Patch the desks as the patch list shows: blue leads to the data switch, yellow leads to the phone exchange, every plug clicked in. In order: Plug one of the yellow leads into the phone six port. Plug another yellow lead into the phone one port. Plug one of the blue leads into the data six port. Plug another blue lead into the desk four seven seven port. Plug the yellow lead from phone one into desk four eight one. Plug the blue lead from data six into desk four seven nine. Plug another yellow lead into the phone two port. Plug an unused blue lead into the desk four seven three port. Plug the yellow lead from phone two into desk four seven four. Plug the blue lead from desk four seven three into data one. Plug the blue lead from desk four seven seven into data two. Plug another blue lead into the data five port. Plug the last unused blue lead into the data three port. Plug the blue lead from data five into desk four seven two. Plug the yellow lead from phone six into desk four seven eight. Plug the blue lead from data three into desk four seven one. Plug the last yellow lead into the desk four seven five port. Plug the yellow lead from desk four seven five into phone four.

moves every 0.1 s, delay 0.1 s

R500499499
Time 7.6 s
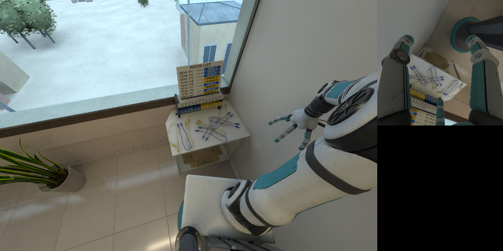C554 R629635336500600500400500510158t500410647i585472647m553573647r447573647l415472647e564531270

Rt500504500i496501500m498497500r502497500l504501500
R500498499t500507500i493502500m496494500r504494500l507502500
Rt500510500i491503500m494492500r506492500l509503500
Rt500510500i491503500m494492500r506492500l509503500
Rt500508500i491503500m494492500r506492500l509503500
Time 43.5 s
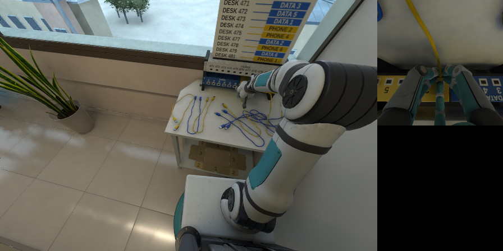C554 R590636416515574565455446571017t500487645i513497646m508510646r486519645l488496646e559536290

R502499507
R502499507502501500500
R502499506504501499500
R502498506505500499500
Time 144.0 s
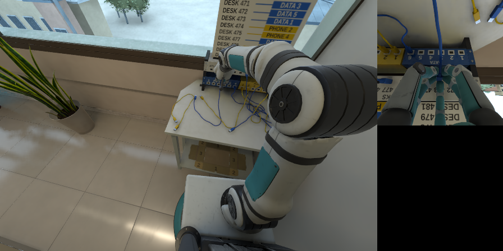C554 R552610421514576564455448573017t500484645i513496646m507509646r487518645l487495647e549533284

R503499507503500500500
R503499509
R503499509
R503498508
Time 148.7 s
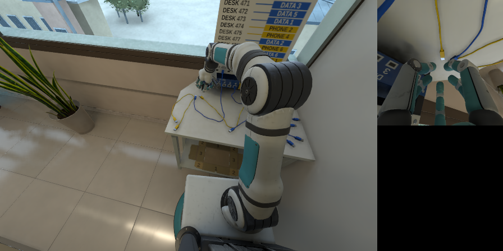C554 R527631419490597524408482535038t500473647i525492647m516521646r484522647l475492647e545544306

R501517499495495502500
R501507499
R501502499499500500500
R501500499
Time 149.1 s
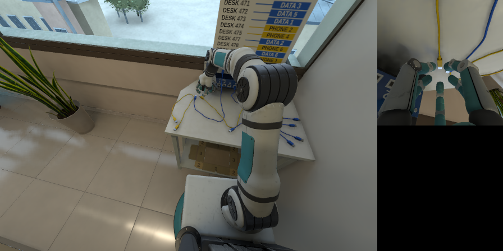C554 R527637419487597519407482532038t500473647i525492647m516521646r484522647l475492647e545547310

hold
hold
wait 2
R501509499500499500500
R501518499
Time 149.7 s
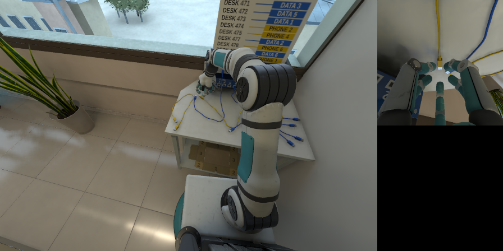C554 R527637419488597518407482532038t500473647i525492647m516521646r484522647l475492647e545547310

R501523499500499500500
R501520499
R501516499501499500500
R501512499
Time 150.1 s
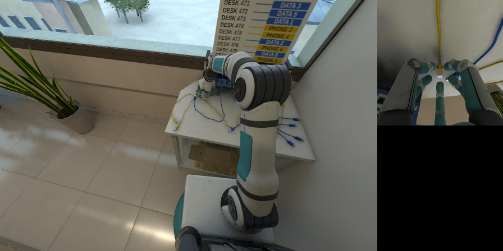C554 R527647419487598518406482530038t500473647i525492647m516521646r484522647l475492647e545549313

R501508499
R501505499
R500504499
Rt500500501i499500500m499499500r502498500l502501500
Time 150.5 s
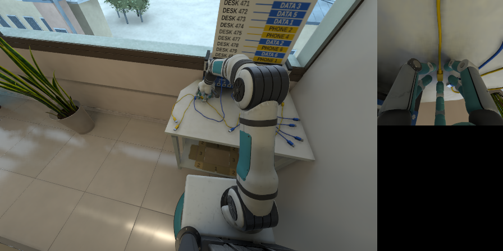C554 R527649419487597519406482530037t500474646i525492646m516521646r484522647l475492647e545550314

Rt500503501i496501500m497496500r503495500l505502500
hold
Rt500504501i496501501m497496500r501499499l505502500
Rt500504500i496501500m497496500l505502500
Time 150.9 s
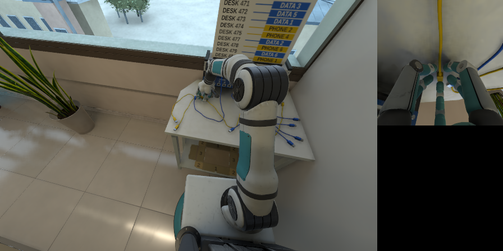C554 R527649420487597519406482530032t500477646i522493646m514519646r484521648l478493647e545550314

Rt500504500i496501500m497496500l505501500
Rt500504500i496501500m497496500l505501500
Rt500503501i496501501m497496500l505502500
Rt500499501i496501501m497496500r501500500l505502500
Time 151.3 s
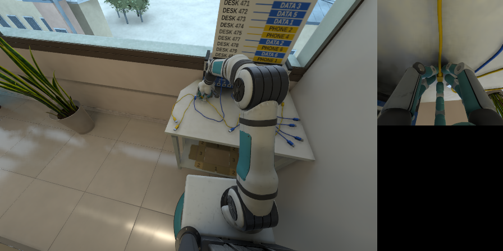C554 R527649419487597519406482530025t500483646i517495646m510514647r484522647l484495647e545550314

Ri496501500m497496500l506502499
Rt500499500i499500499m499499499l502500499
Rt500506497i491503495m495492494r506492496l510503494
Rt500512494i484505490m490486489r511485491l518506488
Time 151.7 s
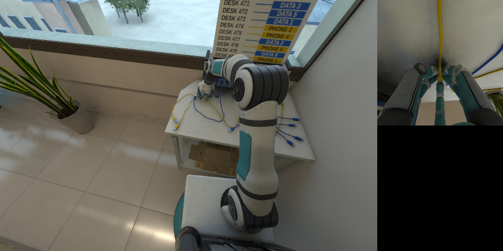C554 R527649419487597519406482530022t500484646i514495647m508512647r484522647l487495647e545550314

Rt500516491i478507485m486482485r514480487l523508484
R501502498499500500500
R501501498m487483486r512484490
R501499498
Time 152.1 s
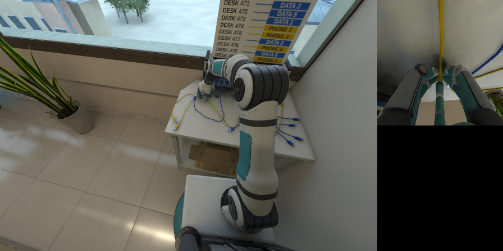C554 R527649419487597519406481530017t500487645i513496646m508510646r485518644l489496646e545550314

R501497498
R501493499
R501488499t500511494i482505489m489485488r511487492l518506488
R501485499t500508495i486504492m491488491r509489494l515505490
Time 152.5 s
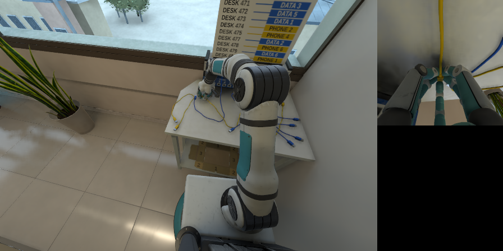C554 R527647419487597518406482530017t500487645i513497645m508511646r485518645l488496646e545549312

R501484499
R501484499
R500489499
hold
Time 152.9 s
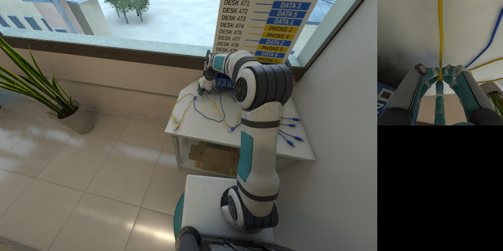C554 R527642419487597518406482530017t500487645i513497646m508511646r485518645l488496646e545548311

hold
R501499499
R501497499
R501492499501500500500
R501484499503501500500
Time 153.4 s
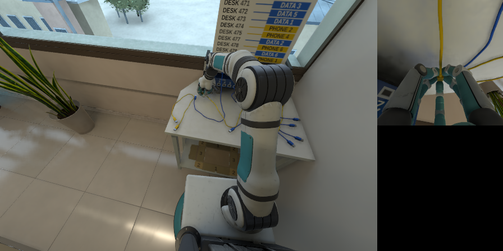C554 R527641419487597518406482530017t500487645i513497646m508511646r485518645l488496646e545548311

R501472498506504500500
R501461498510508500500
R500453497512510500500
R500449498514512500500
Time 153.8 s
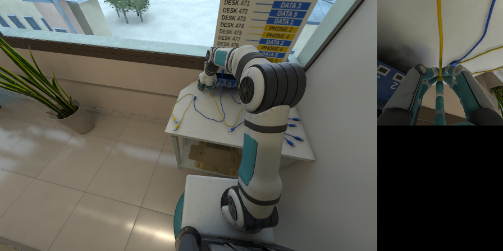C554 R527630419489595528408479534017t500487645i513497646m508511646r485518645l488496646e545543304

R501448498515513501500
R504450496516515503500
R516458493515517504500
R529467489514518505500
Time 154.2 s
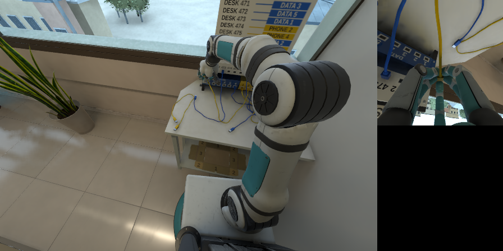C554 R527609419495587549416469545017t500487645i513497646m508511646r485518645l488496646e546535289

R540483486511519505500
R547496484508519505500
R549506487507519505500
R547510491506518505500
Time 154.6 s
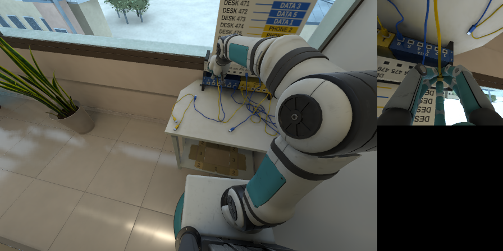C554 R543600414505577563434455560017t500487645i513497646m508511646r485518645l488496646e549531275

R538516503504515505500t500510495i483504490m489486489r510488492l517506489
R528521514503511504500t500509495i485504491m491487490r509489493l515505490
R516519516501507502500m491487491
R507511511501504501500i484504491m490486490r510488493l516506490
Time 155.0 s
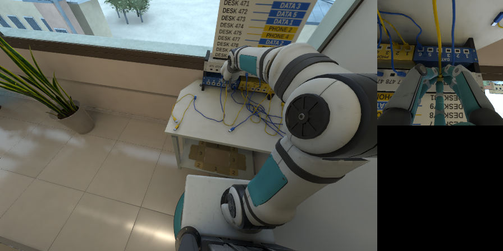C554 R560607416513573567452446569017t500487645i513497645m508511646r485518645l488496646e551531276

R503504505i485504491m491487490r509489493l515505490
R502501501500500500500
Rm490487491
hold
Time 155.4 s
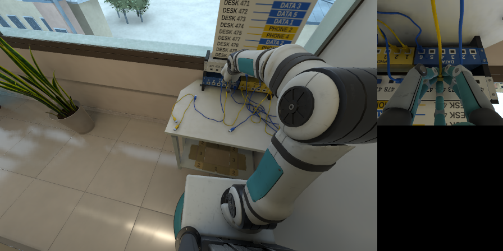C554 R561610419515573567455445570017t500487645i513497646m508511646r485518646l488496646e551532281

hold
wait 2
R501499503
R502499506
R503500508
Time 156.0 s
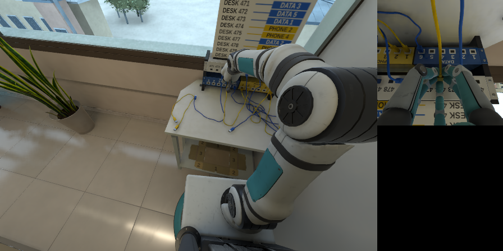C554 R561610420515573566455445570017t500487645i513497646m508511646r485518646l488496646e551532281

R503499508
R503498507
R503498507
R503499506502500500500
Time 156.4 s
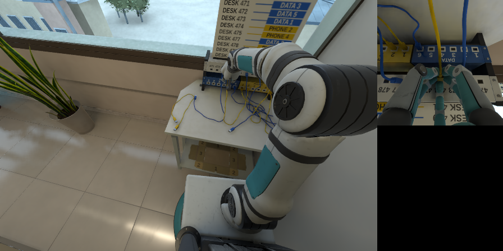C554 R562610423515573566455445571017t500487645i513497646m508511646r485518646l488496646e551533285

R502499507505500500500i484504491m490487490r510489493l516506490
R503500507505500499500t500512494i482505489m488485488r511487492l518507488
R502499507505500499500t500514492i480507487m487484487r512486491l520508486
R502498506i479508486m486484486r512485490l521509485
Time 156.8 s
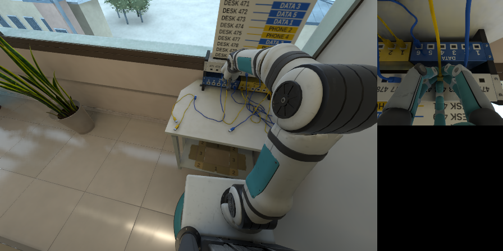C554 R563610425515570569455443568017t500486646i514495646m509509646r486517645l489495646e551534286

Rt500515491i479508486
hold
hold
R502494505502500499500t500513493i481507488m488486488r510488492l518508487
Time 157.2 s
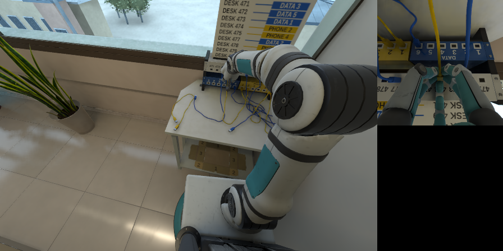C554 R563610425516569571455441567016t500486646i513495646m509509646r486517645l489495646e551533286

R502491504503500499500t500512494i483506490m489488490r509489493l517507489
R502489504t500511495i484506491m490489491r508490494l515507490
R502487504t500510495i485506492r508491494
R502488506i486506492m490490492r507491494l514507491
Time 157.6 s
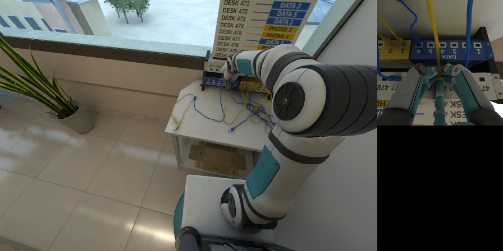C554 R563609425516568571454441567015t500485646i513494646m509509646r488516645l488494647e551533284

R503492508r502497498
R503495510
R503496511t500508496m491489492r500500501
R504496511
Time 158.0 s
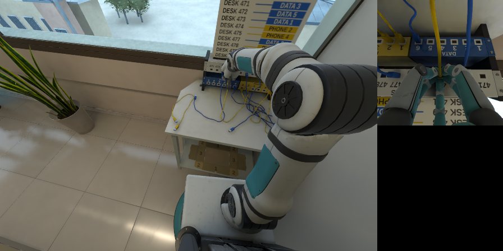C554 R563608427516569571454442567009t500486646i513495646m509509646r493509640l488495647e551534286

R504496513i487505493m491490492r500501501l513506492
Rt500505498i491504496m493494495r497504502l509504495
Rt500505498i493504497m494495496r497505503l508504496
Rt500505498r497504502
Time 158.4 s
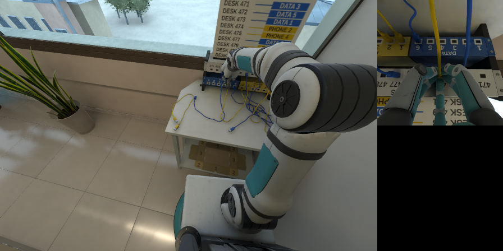C554 R563608428516569571454442567012t500485646i514494646m509509646r492512642l488494647e552534287

R504497512
R504497511l507505495
R502499506t500503498i495503497m496499497r499502501l503504496
R500500501t500498499i501501499m500504499r498503502l496502498
R500500499t500494500i506500500m503508500r498503503l492500499
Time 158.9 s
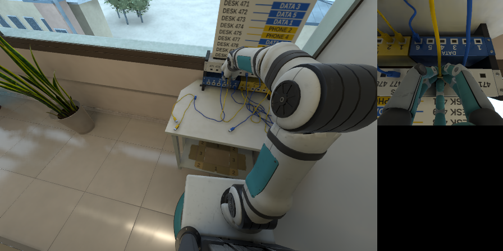C554 R563608427516568571454441567015t500485646i514494646m509510646r490514644l488494646e551533286

R500498498t500494501i507499501m503508501r498503503l492499500
R499494492t500494501i507499501l494499501
R497488484502500500500t500498501i503500501m502502501r498502502
R495482471501500501500
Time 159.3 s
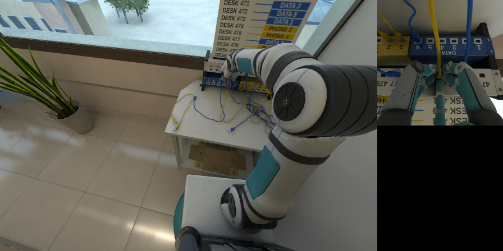C554 R562607425516567572454440566026t500478646i520493646m512517646r488517646l480494646e551533283

R490478461t500498500i502499500m502502500r498502500l498499500
R478481460497499502500t500495500i504498500m503504500r497504500l495498501
R466489468494497503500m503504500
R454500489491496504500i503499500r498503500l497499500
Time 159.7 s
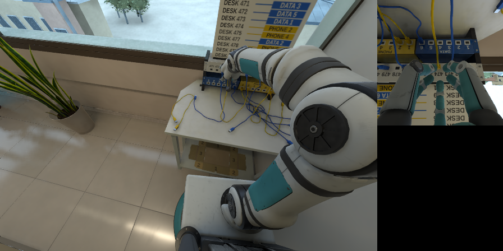C554 R557599411515567572455440566032t500476647i522493647m514519647r486519647l478493646e550529268

R446508508489496504500
R442513518487496504500
R443513519487496504500
R446517518487497503500
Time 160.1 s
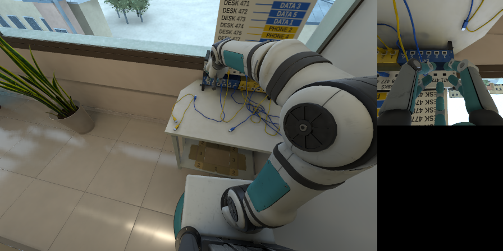C554 R535602412507578562454448572038t500473647i525492647m516521647r484522647l475492646e547531275

R452525516487498503500
R467540512485500502500
R484551507483502501500
R495552502484503501500
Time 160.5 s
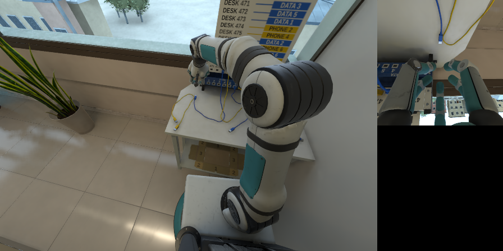C554 R514617418504591541454465582038t500473647i525492647m516522647r484522647l475492646e539541299

R500546500486503501500
R501532499491502500500
R501519500495501500500
R501508499498500500500
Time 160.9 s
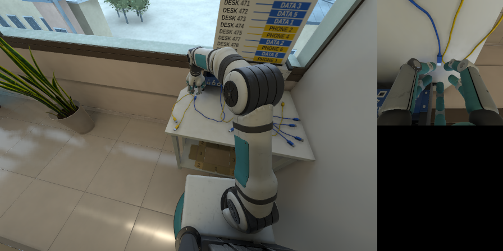C554 R513634418504597524457480588038t500473647i525492647m516522647r484522647l475492646e537547308

R502503499499500500500
R501500499
hold
hold
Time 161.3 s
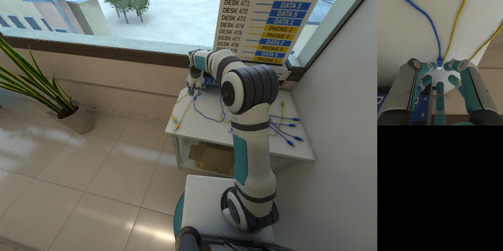C554 R513637418504597522458482589038t500473647i525492647m516522647r484522647l475492646e536548310

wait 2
R502508499500498502500
R503518498501497503500
R504523498501496503500
R503521499501497503500
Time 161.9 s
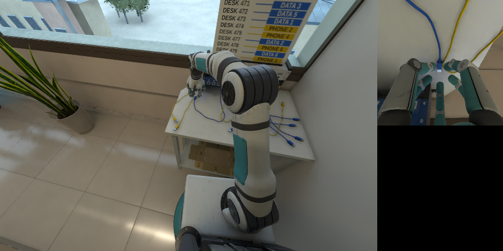C554 R513641418502597523456481588038t500473647i525492647m516522647r484522647l475492646e537548310

R502517499500498502500
R501512499
R500508499
R500505499
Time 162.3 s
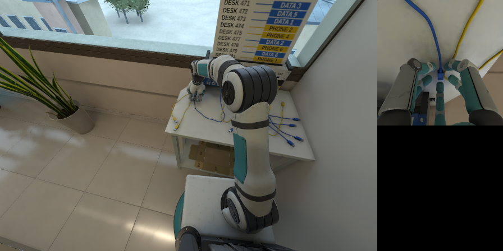C554 R514649418498597523454479586037t500474646i525492647m516522647r484522647l475492646e537550312

R500505499
Rt500502501i497501500m497497500r501499500l503501500
Rt500503501i495502500m497496500l504501500
Rt500503501m497496500l504501500
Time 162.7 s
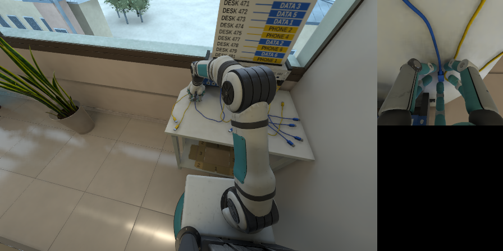C554 R514649418499597523454479586036t500476646i525492647m516521647r484523647l475492646e537550312

Rt500503501i495502500m497495500r501499500l505501500
Rt500503501i495502500m497495500l505501500
Rt500503501i495501500m496495500l505502500
Rt500503501i495501500m496495500l505502500
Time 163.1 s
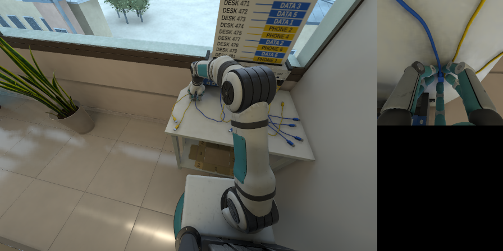C554 R514649419499597523454479586028t500482646i519494647m512516647r483523647l481493647e537550312

Rt500504501i495502500m496495500l505502500
Rt500504501i495502500m499499500l505502500
Rt500499500i499500500m499499499l505502500
Rl505502499
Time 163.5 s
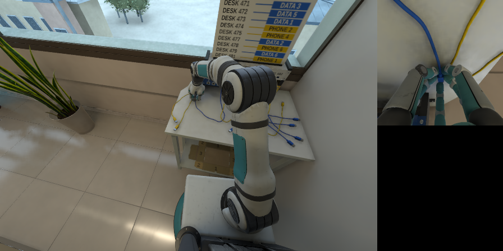C554 R514649418499597523454479586023t500486647i514496648m509513648r483523647l487496647e537550312

Rt500502499i497501498m498496498r502498499l502501499
Rt500508497i488504494m492489494r507491496l509503494
Rt500514493i480506488m487483488r512484491l517506488
Rt500517490i476507484m485479483r515479487l522507484
hold
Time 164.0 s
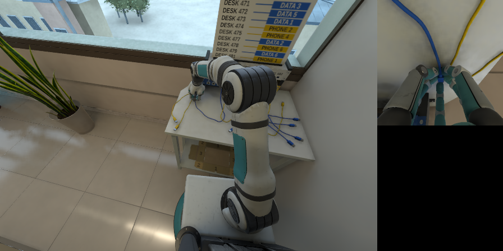C554 R514649419498597524454478586020t500488646i513497647m509511647r484522646l489496646e537550312

R501502498
R501501498r514482489
R501499498
R501495498
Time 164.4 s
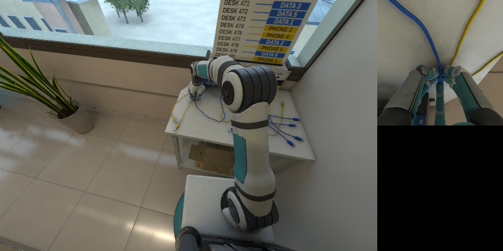C554 R514649419498597524454478586018t500489646i512497646m508511647r484521645l489496646e537549312

R501491498
R501487499
R501484499
R501483499t500510494i484504490m489485489r510488492l515505490
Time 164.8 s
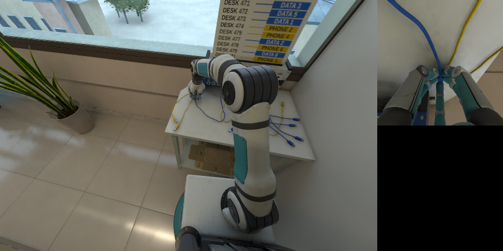C554 R514646418498597523454479586017t500489646i512498646m508511647r485520646l489496646e538548311

R501486499
hold
hold
hold
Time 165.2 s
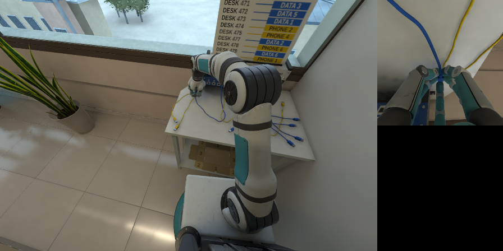C554 R514641418498597523454479586018t500489646i512498646m508511647r485520646l489496646e538548310

R501492499502500500500
R501484499504500500500
R500472498508501499500
R500463497513502496500
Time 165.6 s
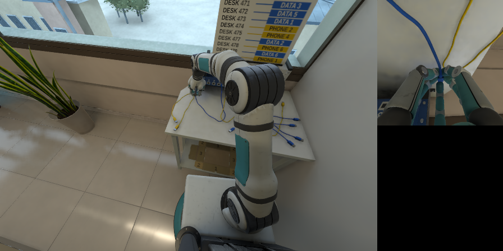C554 R514637418499596527454476585018t500489646i512498646m508511647r484520646l489496646e538545305

R501455497518502495500
R505455497520502495500
R518473494518503495500
R531496492515505495500
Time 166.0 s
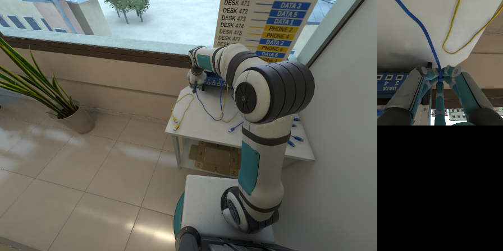C554 R515621418505588548454460579018t500489646i512498646m508511647r484520646l489496646e540538294

R536517496511504496500t500511494i483504490r510487492l516506490
R533529501508503497500t500510494i484504490m489485489l515505490
R526534510505502498500
R518530516504501499500t500511494i483504490l516506490
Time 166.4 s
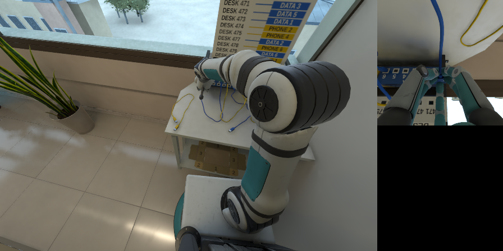C554 R528626418514577562456449574018t500489646i512498646m508511647r484520646l489496646e543535289

R511521515t500510494i484504490l515505490
R506511510502500500500t500512493i482504489m488483487r511486491l517506489
R503504505t500510494i484504490m489485489r510488492l515505490
hold
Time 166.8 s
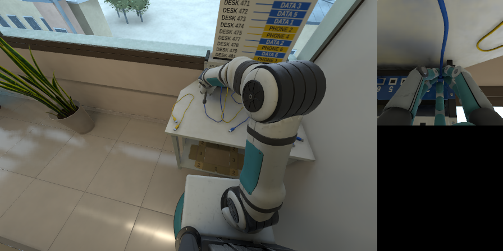C554 R534636424515575565456446572018t500489646i512498646m508511647r484520646l489496646e542539296

R501499500
hold
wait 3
R501499503501500500500
R502498508502500500500
